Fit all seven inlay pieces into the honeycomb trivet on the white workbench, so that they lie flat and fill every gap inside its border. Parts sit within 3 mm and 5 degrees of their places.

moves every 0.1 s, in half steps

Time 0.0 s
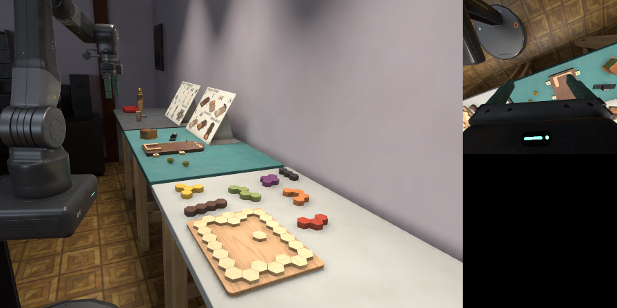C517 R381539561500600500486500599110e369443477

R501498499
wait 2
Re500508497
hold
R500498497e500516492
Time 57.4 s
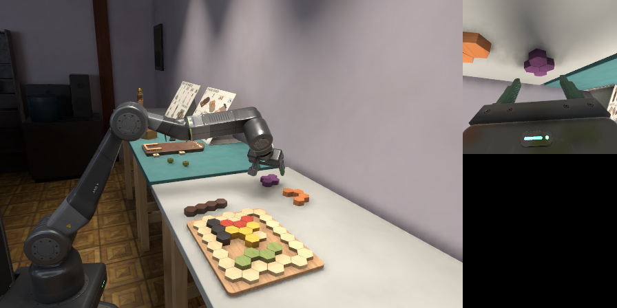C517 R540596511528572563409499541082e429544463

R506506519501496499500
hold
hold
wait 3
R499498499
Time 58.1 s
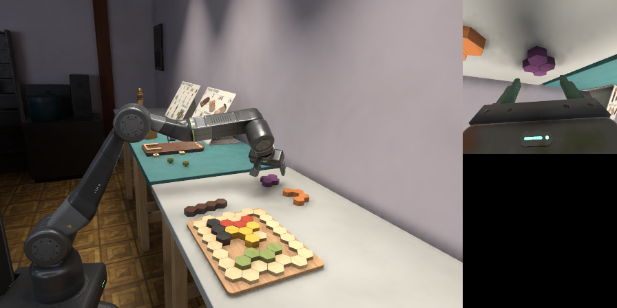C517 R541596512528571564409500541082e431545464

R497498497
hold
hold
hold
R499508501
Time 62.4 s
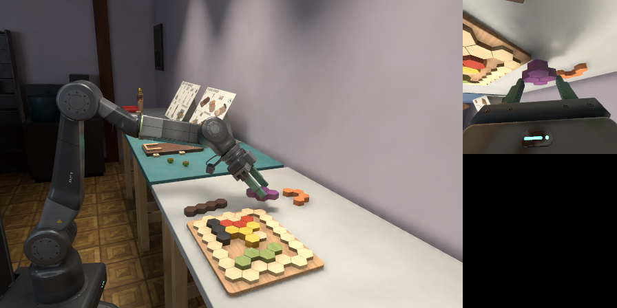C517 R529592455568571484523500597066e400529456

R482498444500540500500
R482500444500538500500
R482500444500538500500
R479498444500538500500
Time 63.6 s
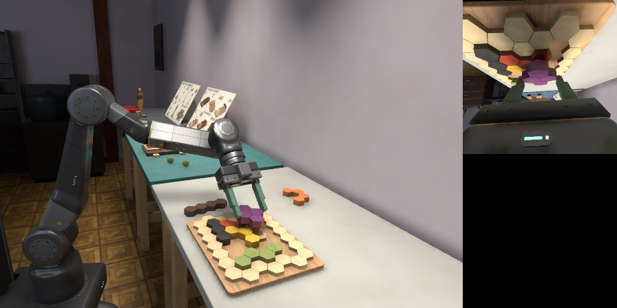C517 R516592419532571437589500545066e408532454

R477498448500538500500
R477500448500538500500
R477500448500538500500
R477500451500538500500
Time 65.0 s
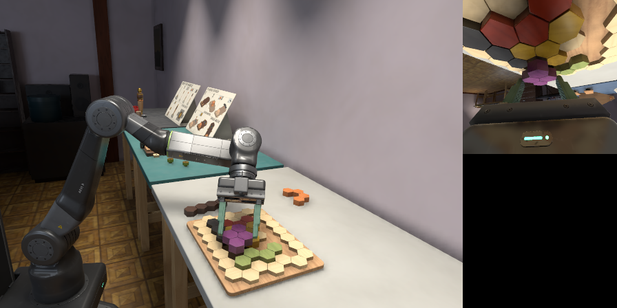C517 R508594398494571430600500491066e422538449

hold
hold
hold
R500500500
R499502499
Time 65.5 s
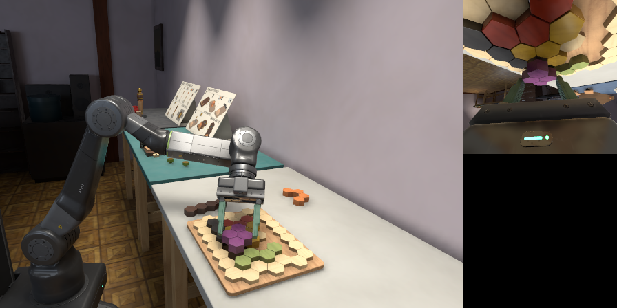C517 R508594398494571430600500491066e422538450

R499506499501500499500
R499508499
R497510500
R497510500
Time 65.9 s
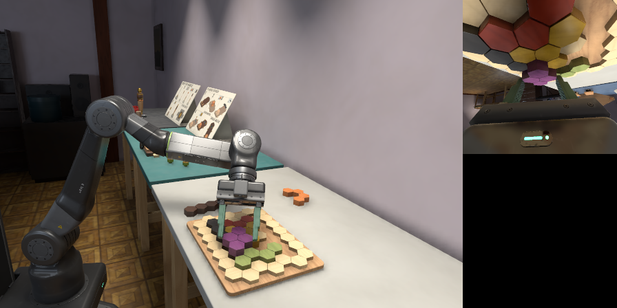C517 R508596398494572431600500491066e422538449

R499510501
R499510501
R499510501
R497508500
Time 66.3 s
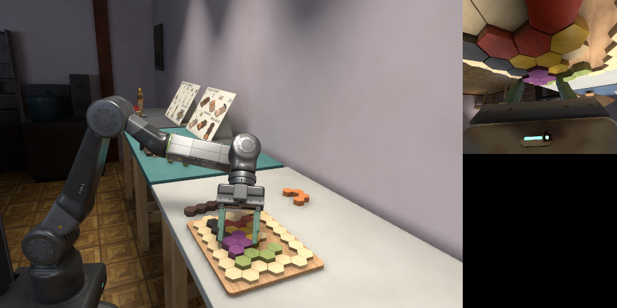C517 R508598398494572431600500491066e422538449

R497508500
R497506500
hold
R499502501
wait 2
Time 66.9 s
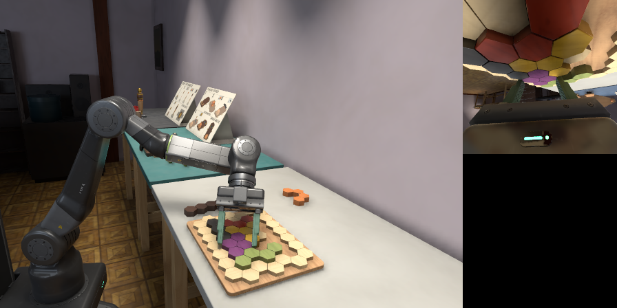C517 R507600398494572431600500491066e423539449

R500500500499502499510
hold
hold
R497498500
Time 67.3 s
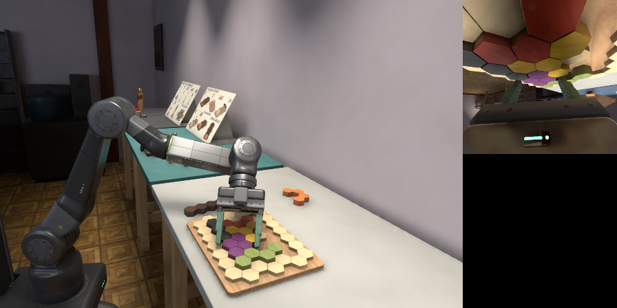C517 R508600398493571430600500490076e423539449

hold
hold
R499496501
R499490501
R499478501
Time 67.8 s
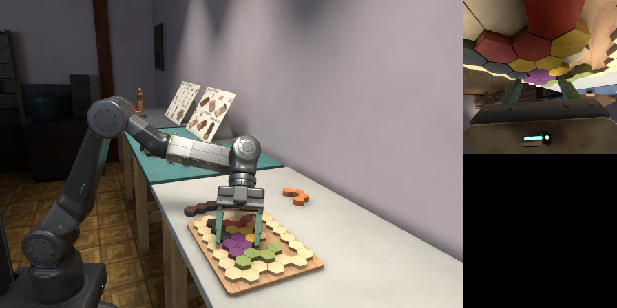C517 R508599398494571430600500490076e423539449

R500470503500498500506
R511470515500494500500
R522476531500488500500
R538486552500480500500
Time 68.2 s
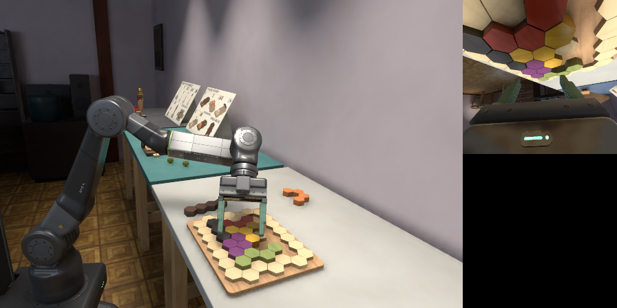C517 R509594400496572430600500494082e422538451

R552490569500472500500
R561494582500468500500
R563496588500466500500
R565500590500466500500
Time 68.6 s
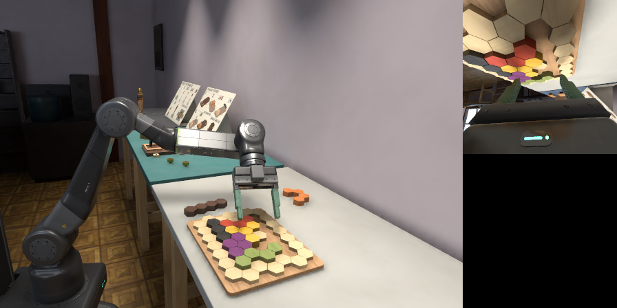C517 R523592418512571431598500518082e425540457

R568500590499466499500
R568498590499464499500
R566498591500464500500
R566498591501464499500
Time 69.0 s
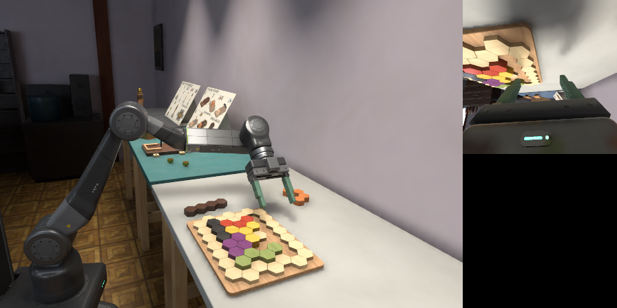C517 R538592437530571436591500542082e430544464

R566500591501464499500
R566502591500466500500
R565504590500466500500
R559510584500468500500
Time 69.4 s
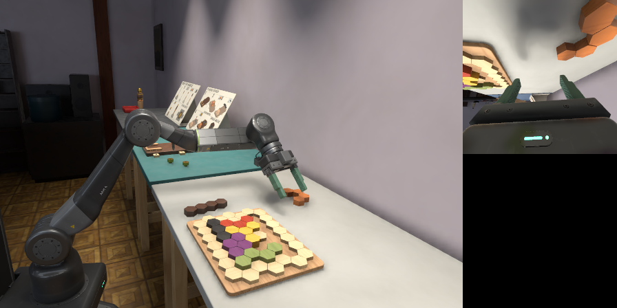C517 R552593457545571446577501564082e437551471

R551510575500470497500
R540514556500478497500
R526512538501486499500
R513506518500492500500
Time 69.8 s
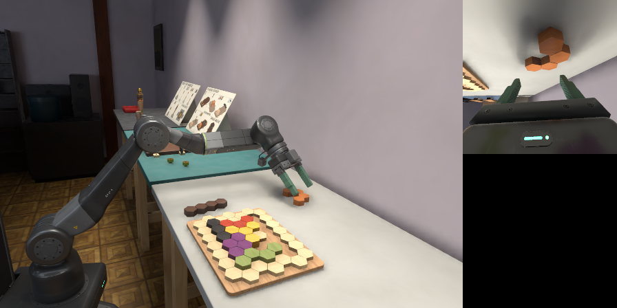C517 R561596469553571453566500575082e441556476

hold
R499498499
hold
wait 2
R497498497
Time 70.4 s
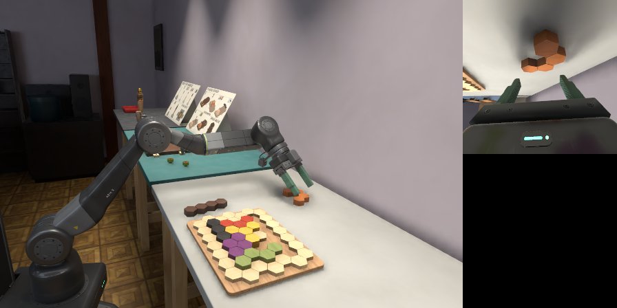C517 R562596471554571455564500577082e441557477

R496498496
hold
R499498499
hold
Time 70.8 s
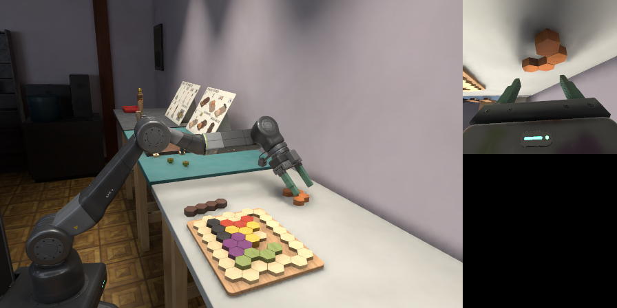C517 R562596471554571455564500577082e441556476

hold
R499508499
R497518497501500499500
R497524497
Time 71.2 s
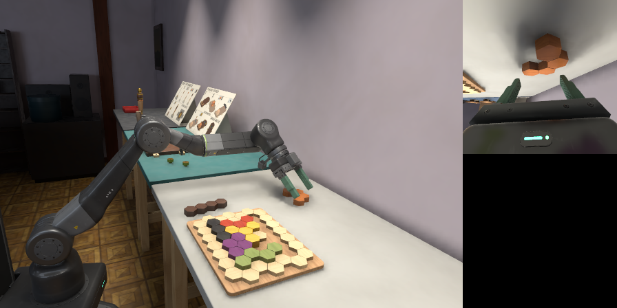C517 R562599470554571455564500577082e441556476

R499522499
R500518500
R499512499
hold
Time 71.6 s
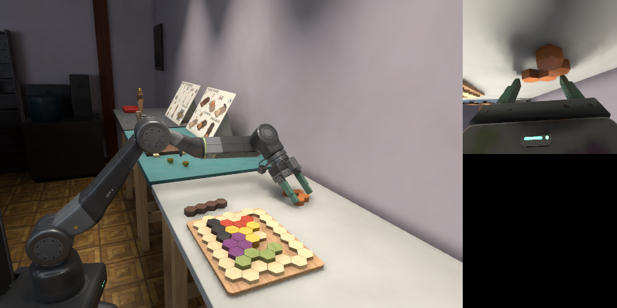C517 R562603470554571455564500577082e441556476

hold
hold
R500498500500502500460
R500498500500502500460
R497498500500500500460
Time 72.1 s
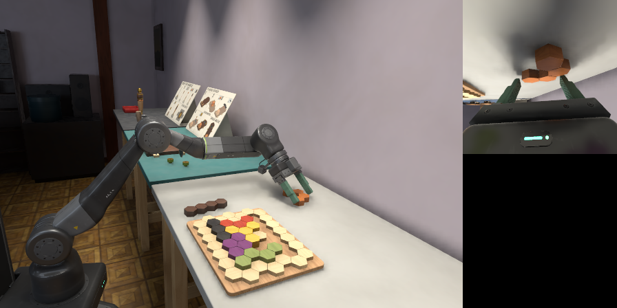C517 R562603470554571454565500576074e442557476

R497498500500500500460
R499498499500500500490
R499498499500500500490
R499490499500500500490
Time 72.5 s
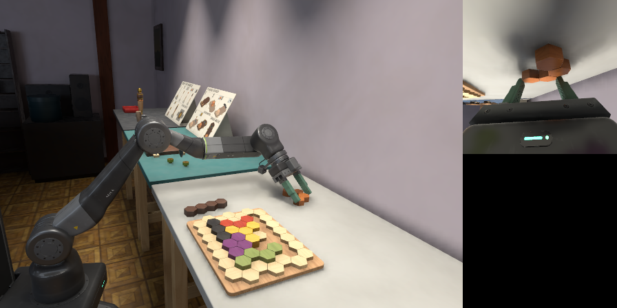C517 R562603470554571455565500576066e442557476

R497478500
R496466493501496499500
R493456480501490499500
R486458461500484500500
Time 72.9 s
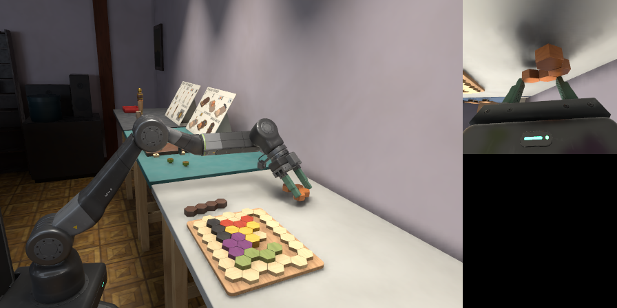C517 R561597468556571457562499579066e439554474

R482466447500476500500
R477478432500470500500
R474488426500466500500
R473496425500464500500
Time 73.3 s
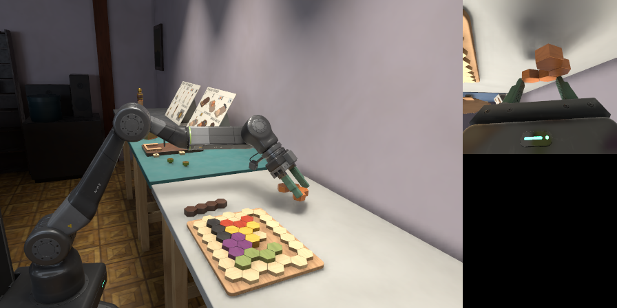C517 R557592455564571469544500590066e429544464

R471498423500464500500
R471498423500464500500
R471498423500466500500
R471498423500466500500
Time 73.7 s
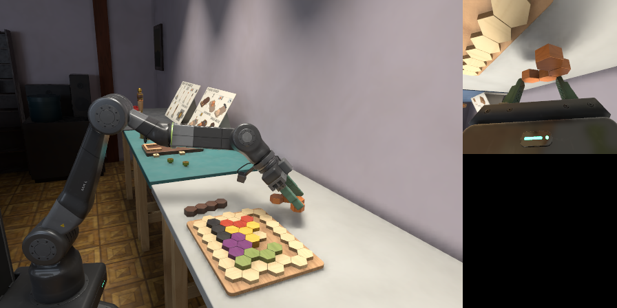C517 R551592439570571487519500598066e420537454

R471498423500464500500
R470498425499464501500
R470498425499464501500
R470498425500464500500
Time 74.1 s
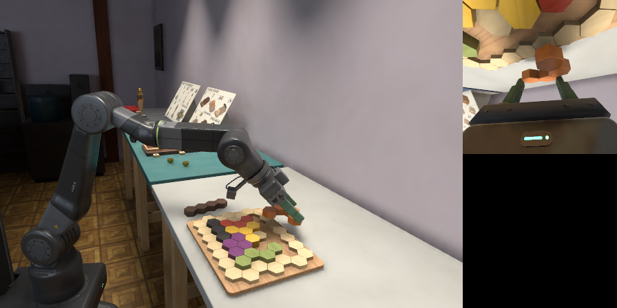C517 R545592422571571505492500600066e416535444

R470500425500462500500
R470502428499464501500
R471504435500468500500
R476506449500474500500
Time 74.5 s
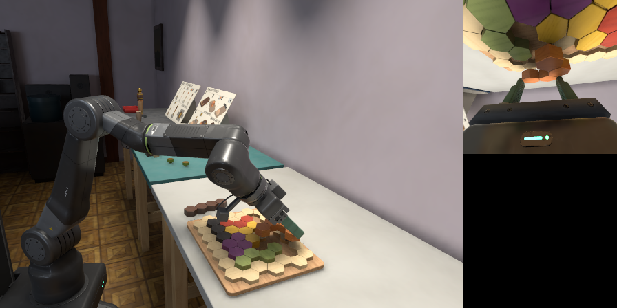C517 R539593406567571524467500594066e417537434

R482506462500482500500
R488504478499488501500
hold
R497498500
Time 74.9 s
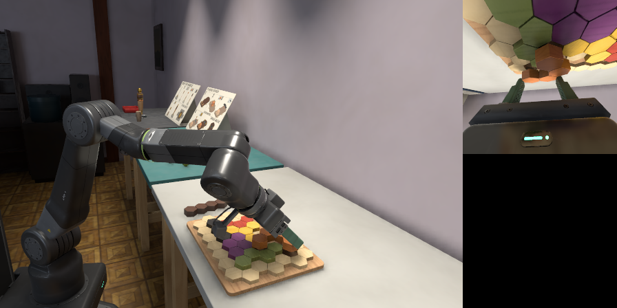C517 R537594401564571530458500591066e419539430

hold
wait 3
R498498504
hold
R498498504
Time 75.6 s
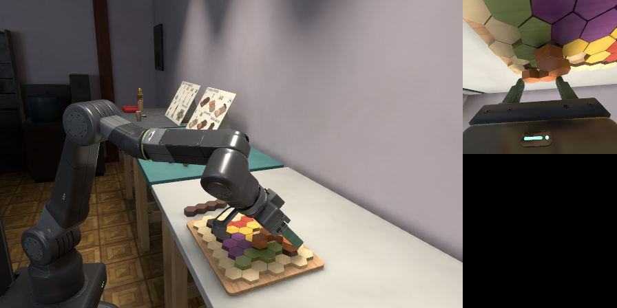C517 R537594401564571530458500591066e419539430

hold
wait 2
R498500504501502499500
R501502507
R500506506
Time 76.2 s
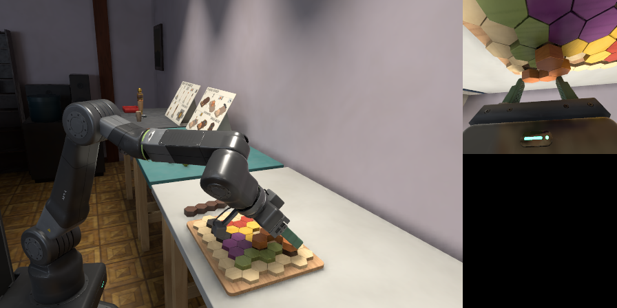C517 R537594402564571529459499591066e419538430

R500508503
R499508501
R499508501
R497510500
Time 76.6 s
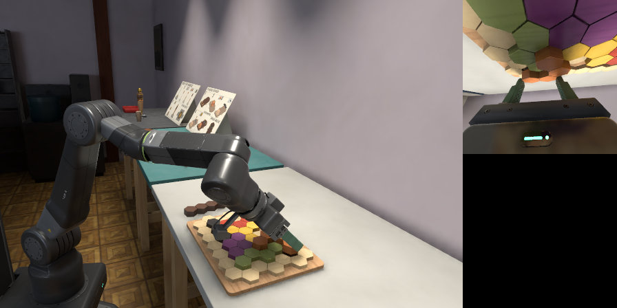C517 R538597402564571529459500591066e419539430

R497510500
R497510503
R497510503
R499508501
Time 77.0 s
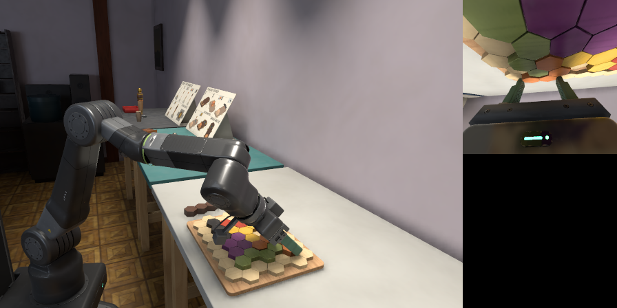C517 R537599402564571529459500591066e420539430

hold
hold
R499500501500500500510
R499498501
hold
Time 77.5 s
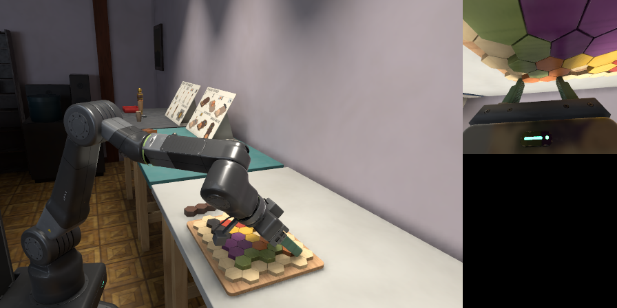C517 R537600402564571529459500591076e420539430

hold
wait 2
R499494501
R499488501
R497478503
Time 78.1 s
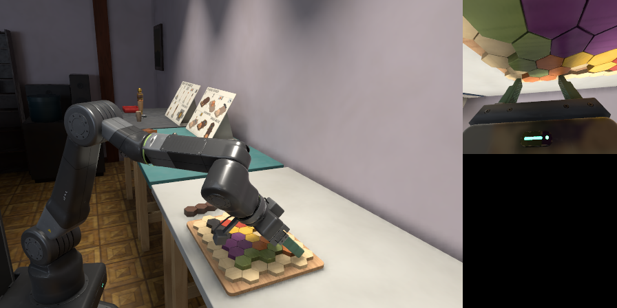C517 R538599402564571529459500591076e420539430

R496468504500500500472
R486468515500496500500
R474476528500490500500
R458484549499482501500
